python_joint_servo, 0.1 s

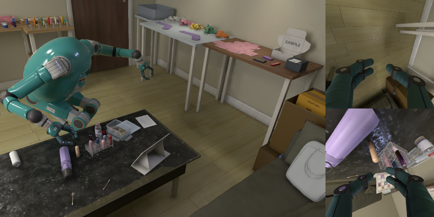R joints -17 22 55 128 89 -58 -117, 284 -490 535, 72 17 -68, 1 97 25, 27, tips 0 -23 145, 12 22 147, -12 22 147. L joints 42 73 3 120 -134 87 74, 560 414 575, 47 19 -86, 67 56 48, 27, tips 0 23 145, 12 -21 146, -12 -21 146. Torso joints 158. Base. Camera 895 -1522 1438, -9 85 -51, 99 14 6
right.servo_j([-0.297, 0.378, 0.954, 2.230, 1.560, -1.017, -2.035])
right.gripper.move(0.027)
right.move_thumb(0.000, -0.023, 0.145)
right.move_index(0.012, 0.022, 0.147)
right.move_middle(-0.012, 0.022, 0.147)
left.servo_j([0.730, 1.276, 0.051, 2.093, -2.333, 1.513, 1.295])
left.gripper.move(0.027)
left.move_thumb(0.000, 0.023, 0.145)
left.move_index(0.012, -0.021, 0.146)
left.move_middle(-0.012, -0.021, 0.146)
torso.move(0.158)
base.move(0.000, 0.000, 0.000)

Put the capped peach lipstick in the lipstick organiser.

right.servo_j([-0.315, 0.478, 0.964, 2.283, 1.452, -1.087, -1.598])
right.gripper.move(0.028)
right.move_thumb(0.000, -0.022, 0.144)
right.move_middle(-0.012, 0.022, 0.146)
left.gripper.move(0.028)
left.move_thumb(0.000, 0.024, 0.145)
left.move_index(0.012, -0.022, 0.146)
left.move_middle(-0.012, -0.022, 0.146)
